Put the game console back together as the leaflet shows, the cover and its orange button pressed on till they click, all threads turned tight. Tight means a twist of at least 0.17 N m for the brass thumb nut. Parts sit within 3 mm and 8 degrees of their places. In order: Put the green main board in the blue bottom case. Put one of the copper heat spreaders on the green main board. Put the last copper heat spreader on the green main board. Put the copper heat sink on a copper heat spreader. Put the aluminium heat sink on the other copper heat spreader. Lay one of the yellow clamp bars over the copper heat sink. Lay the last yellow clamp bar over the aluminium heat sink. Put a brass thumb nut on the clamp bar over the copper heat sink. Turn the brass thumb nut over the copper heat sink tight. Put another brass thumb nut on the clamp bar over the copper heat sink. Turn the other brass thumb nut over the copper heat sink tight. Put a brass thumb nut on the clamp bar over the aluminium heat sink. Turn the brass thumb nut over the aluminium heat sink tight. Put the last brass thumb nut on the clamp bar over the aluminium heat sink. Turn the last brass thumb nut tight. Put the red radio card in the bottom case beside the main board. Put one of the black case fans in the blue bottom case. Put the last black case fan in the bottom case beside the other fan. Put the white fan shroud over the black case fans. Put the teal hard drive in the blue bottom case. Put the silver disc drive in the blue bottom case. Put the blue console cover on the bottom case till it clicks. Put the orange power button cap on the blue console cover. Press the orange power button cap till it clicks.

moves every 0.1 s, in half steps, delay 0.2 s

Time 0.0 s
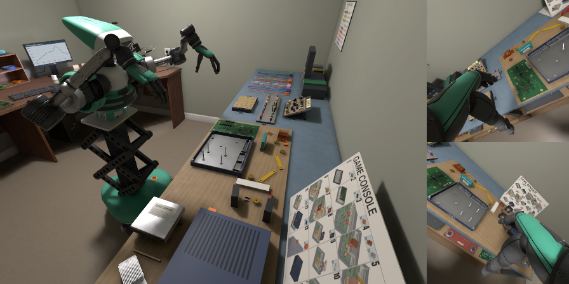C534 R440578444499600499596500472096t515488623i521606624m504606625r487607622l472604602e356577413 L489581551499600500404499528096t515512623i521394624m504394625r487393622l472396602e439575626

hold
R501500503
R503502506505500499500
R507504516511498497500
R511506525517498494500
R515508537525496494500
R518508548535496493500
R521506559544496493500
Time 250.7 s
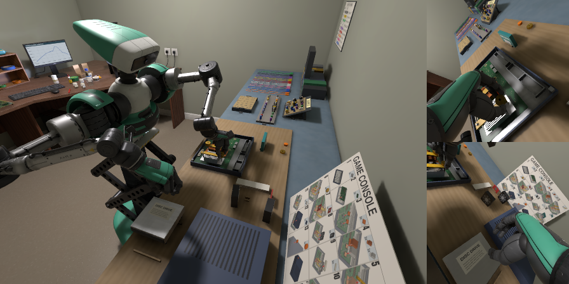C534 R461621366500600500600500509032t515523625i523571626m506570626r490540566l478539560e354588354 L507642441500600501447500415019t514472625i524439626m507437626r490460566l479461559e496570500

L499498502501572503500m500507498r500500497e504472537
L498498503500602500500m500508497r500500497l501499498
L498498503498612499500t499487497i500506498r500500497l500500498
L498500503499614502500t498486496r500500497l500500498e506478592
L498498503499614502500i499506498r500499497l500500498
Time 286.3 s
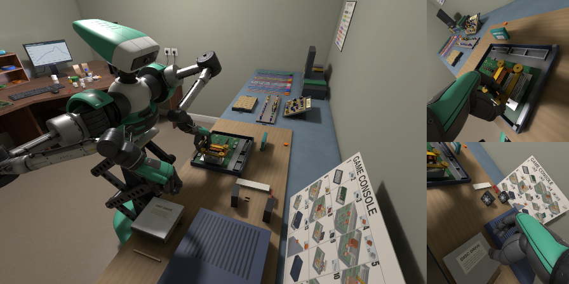C534 R461621366500600500600500509032t515523625i523571626m506570626r490540566l478539560e354588354 L485641449499600500422499438017t515470624i524438626m506438626r490460562l479461556e494561505

Lt500491498i499506498r500499497l500500498
Lt500490497m500505498l500499498
Lt500488497i499507498m500506498r500499498l500499498
L499498502500514500500t500487496r500499498l500499498
L499498502500556500500
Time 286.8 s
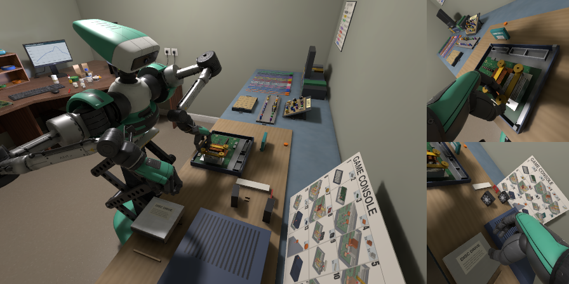C534 R461621366500600500600500509032t515523625i523571626m506570626r490540566l478539560e354588354 L485641449499600500422499438017t515470624i524438626m506438625r490459558l479460553e494561505

L499496502500594500500m500506497r499499499l500499499
L499496502498612499500r499498499e503480585
L498496503498616499500
L498496503498616499500e494490617
L498496503500602500500t500492498i499505498m500504498
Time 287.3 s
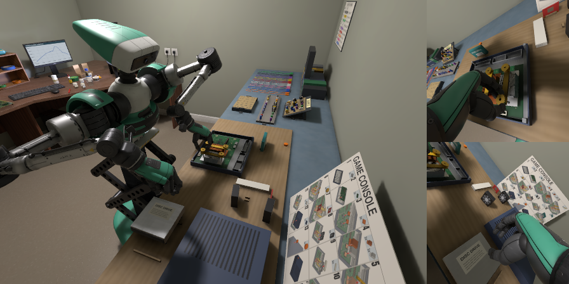C534 R461621366500600500600500509032t515523625i523571626m506570626r490540566l478539560e354588354 L485641449499600500401499489017t515470624i524438626m506438625r490458556l478458551e495558516

L498496503498564499500t500498500i500501500m500501500r500501500
L499498502498512499500t500501500i499500500m500499500
L498498499499450502500t499502500i499500500e506496450
L499498497501406503500t499503499i499499499m500499499
L498500499502388501500t500503500m500498500e504502384
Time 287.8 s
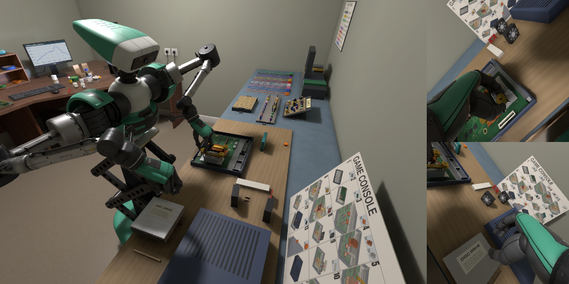C534 R461620366500600500600500509032t515523625i523571626m506570626r490540566l478539560e354588354 L485641449499600500416499555018t515470624i525436626m506437626r490457556l478458551e494558535

L498500499501384498500t500496500i500503499m500501500r500502510l501503509
L500500500501384498500t500496501i500501500m500501500e496518405
L500500500502398501500t500496500m500501500
L500500500502440501500t501498499i499502499m500501499
L500500500502478501500t502493498i499505499m500503499r500500499l500500499
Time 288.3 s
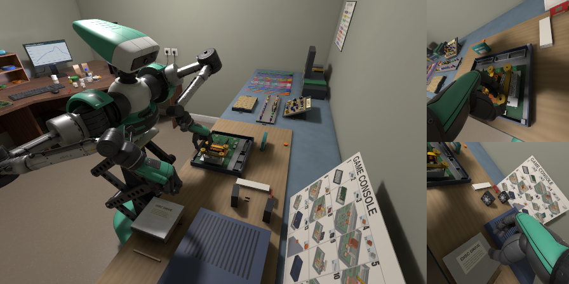C534 R461621366500600500600500509032t515523625i523571626m506570626r490540566l478539560e354588354 L485641449499600499407499462020t514470625i524436626m506436625r490460564l479461558e495559510

Lt502489497i499507498m500505498r500500497l501500497
Lt502492498i500504499m500503499
Lr500500497l501499497
Lt502492498i499504499r500500497
L503500499l500500498
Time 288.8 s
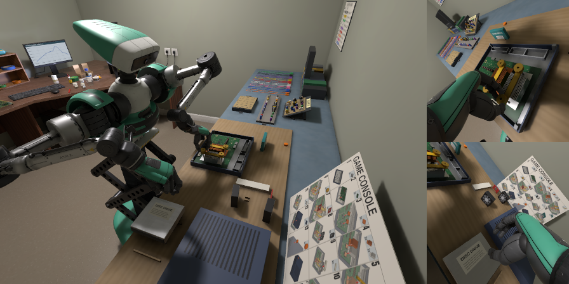C534 R461620366500600500600500509032t515523625i523571626m506570626r490540566l478539560e354588354 L485641449499600500421499439017t514469624i524437625m506438625r490460563l479461557e495562506

Lr500499497l500500498
Ll500499498
Lt502490498i500505499m500503499r500499497l500499498
Lt503489497m500504499l500499498
Lt503488496i499506498r500499498l500499498
L502500501498532499500
L502500501498578499500r500499499l500499499e502480548
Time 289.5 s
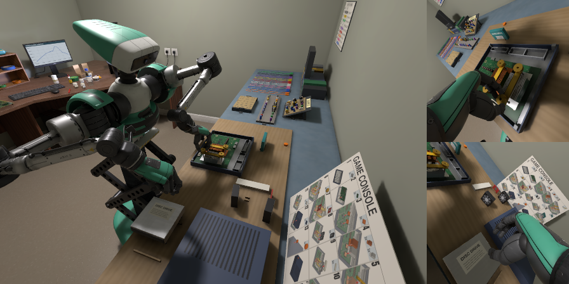C534 R461620366500600500600500509032t515523625i523571626m506570626r490540566l478539560e354588354 L485641449498600500421499439017t513469624i524437625m507438625r490459557l478459552e495562506

L502500501498606499500r500499499
L500500500500614500500e502482592
L500500500500614500500e499490608
L500498500500614500500e493500621
L499498502498614499500e483506623
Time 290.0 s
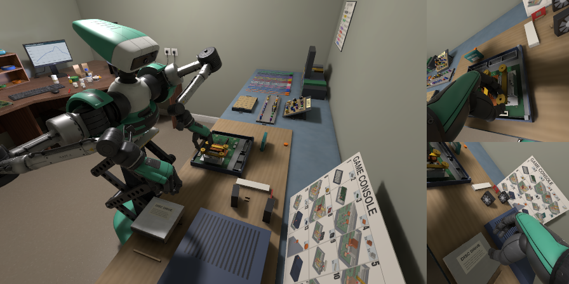C534 R461620366501600500600500509032t515523625i523571626m506570626r490540566l478539560e354588354 L485641449499600500400499490016t514469624i523437625m507439625r490457556l478458551e495558519

L499500502498614499500
L499500502499602502500
L499500502499584502500t500489497m499504498e478490550
L499500502499574502500
L499500502499568502500
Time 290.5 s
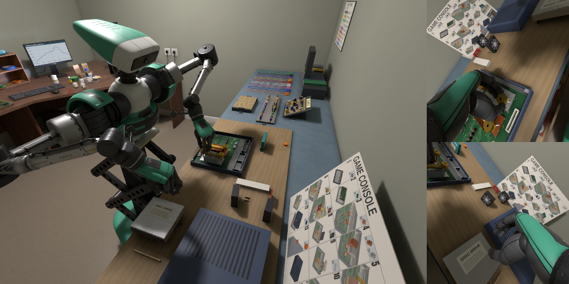C534 R461620366500600500600500509032t515523625i523571626m506570626r490540566l478539560e354588354 L486641449499600501447499585016t515468623i524436625m507438625r490457556l478458551e491560547

L500500500499562502500t500491498i499508498m500505498e502514508
L500500500500560500500e515550518
L500500500500560500500e522580518
L501500503500570500500t501492498i499506499m500504499e524600510
L501500503500586500500t501493499m500503499e527600490
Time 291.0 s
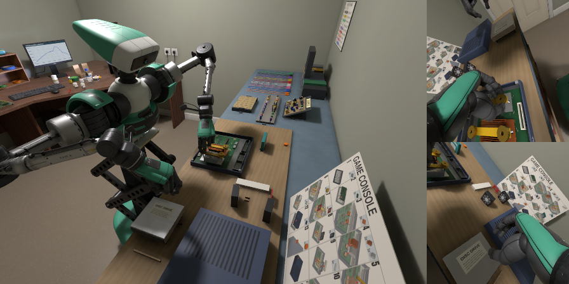C534 R461621366500600500600500509032t515523625i523571626m506570626r490540566l478539560e354588354 L486641449499600500505500600016t514468624i524436625m506438624r490457556l478458551e490561551

L501502503500598500500t501493498
L499502502502608501500t500492498i499509498m500505498
L500502500502614501500t500491497i499509497m500506497
L500502500502616501500e525518399
L499502502500616500500t502491497
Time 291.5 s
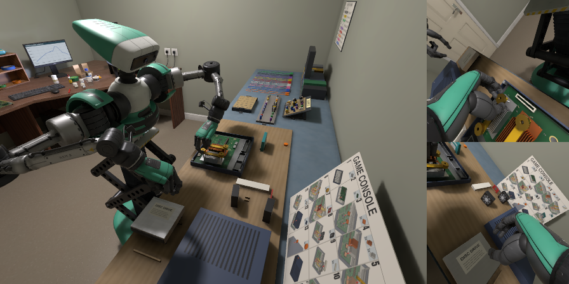C534 R461621366500600500600500509032t515523625i523571626m506570626r490540566l478539560e354588354 L486641449500600500574500567017t514468624i523435626m506437625r490457556l478458551e497581545

L501500503500616500500e508496396
L502500501501598498500t502494499i500504499m500503499e501484412
L502500501501558498500t500499500i500501500m500501500
L503502502501504498500t500501500i500499500m500499500
L502502504501444498500t500501500i500498500m500498500e501498545
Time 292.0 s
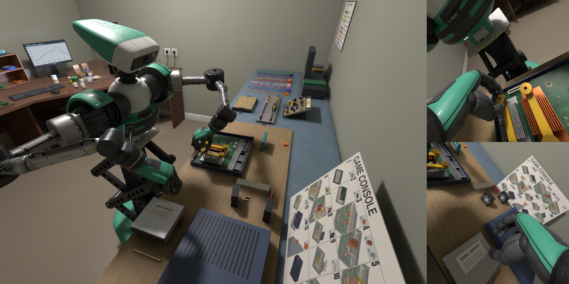C534 R461620366501600500600500509032t515523625i523571626m506570626r490540566l478539560e354588354 L486641449498600500596502474017t513469624i523437625m506438624r490457556l478458551e501583520

L502502504500402500500t500502500i500498500m500498500
L502500504500386500500t500502500i500497500m500498500e492496600
L501498503500384500500t501505500i500496500m500496500r500501502l500501502
L500496500500382500500t502505500m500496500r500501503l500501503e476478604
L498498499497386501500i500498500r500502507l501502506
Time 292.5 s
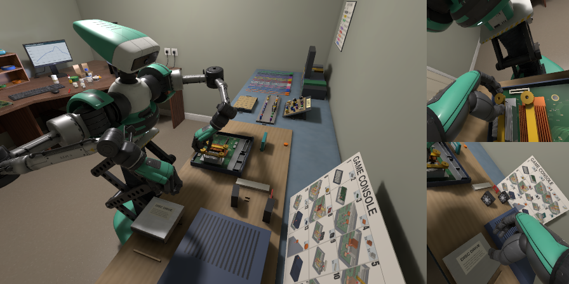C534 R461620366500600500600500509032t515523625i523571626m506570626r490540566l478539560e354588354 L486642449499600501598501521023t512471624i524433626m506433625r490457556l478458551e500582531

L498496499497394501500m500499500l501501504e471466573
L497496501497404501500t501501500r500500503l500500502e471448553
L496496500497414501500r500500502l500500502
L496496500497424501500r500500502
L497496498497430501500e483442497
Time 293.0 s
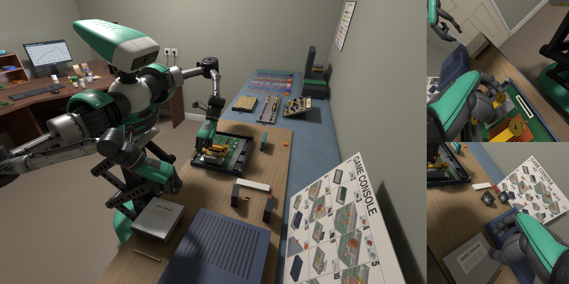C534 R461621366500600500600500509032t515523625i523571626m506570626r490540566l478539560e354588354 L486642450499600502546499589032t514476624i524430626m506429625r490460563l478460556e494574551

L498498499498432499500r500500502l500500501
L496498500500430500500
L497500501500428500500
L499498497500420500500l501501501e515496463
L499498497500404500500
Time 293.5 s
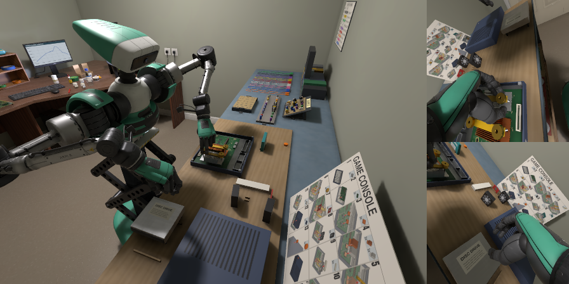C534 R461621366500600500600500509032t515523625i523571626m506570626r490540566l478539560e354588354 L486642450499600501474499597032t515476624i524430626m506429625r490460566l478460559e490563552

L499498497500390500500e526490401
L498498496501384498500e525488380
L500498496501384498500e515490369
L499500497503386499500
L498500499502386501500t500497500i500505500m501504500e500516391
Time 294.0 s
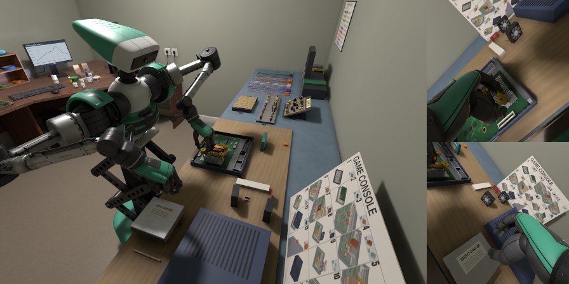C534 R461620366500600500600500509032t515523625i523571626m506570626r490540566l478539560e354588354 L486641449498600499409499542032t515476624i524430626m506429625r490460566l479461560e496561533

Re500502500 L496502500503384502500t500491500i500511500m501510500e492508403
L497500501503402502500t500489500i500508500m500511500e485494424
L498498499502444501500t500497500i500506499m500505500
L500500500502480501500i500502499m500500499
Lt503494498i499504499m500503498r500500499l500500499
